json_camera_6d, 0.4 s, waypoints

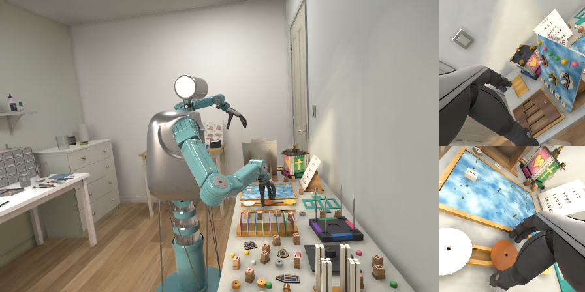R 232 263 1242, 8 98 17, 59 -18 78, 72, tips 15 3 125, 21 90 125, 4 90 125. L 115 -129 1739, 8 98 17, -99 6 12, 96, tips 15 12 123, 21 -106 124, 4 -106 125. Base. Camera 507, -8 -98 -17
{"right": {"position": [0.232, 0.263, 1.242], "rotation": [-0.801, -0.036, 0.597, 0.593, -0.184, 0.784], "gripper": 0.072, "thumb": [0.015, 0.003, 0.125], "index": [0.021, 0.090, 0.125], "middle": [0.004, 0.090, 0.125]}, "left": {"position": [0.115, -0.129, 1.739], "rotation": [-0.111, 0.175, -0.978, -0.990, 0.061, 0.124], "gripper": 0.096, "thumb": [0.015, 0.012, 0.123], "index": [0.021, -0.106, 0.124], "middle": [0.004, -0.106, 0.125]}, "base": [0.000, 0.000, 0.000]}

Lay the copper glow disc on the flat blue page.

{"right": {"position": [0.232, 0.268, 1.243], "rotation": [-0.803, -0.031, 0.595, 0.590, -0.186, 0.786], "gripper": 0.072, "thumb": [0.015, 0.003, 0.125], "index": [0.021, 0.090, 0.125], "middle": [0.004, 0.091, 0.125]}, "left": {"position": [0.115, -0.129, 1.739], "rotation": [-0.111, 0.175, -0.978, -0.990, 0.061, 0.124], "gripper": 0.096, "thumb": [0.015, 0.012, 0.123], "index": [0.021, -0.106, 0.124], "middle": [0.004, -0.106, 0.125]}, "base": [0.000, 0.000, 0.000]}
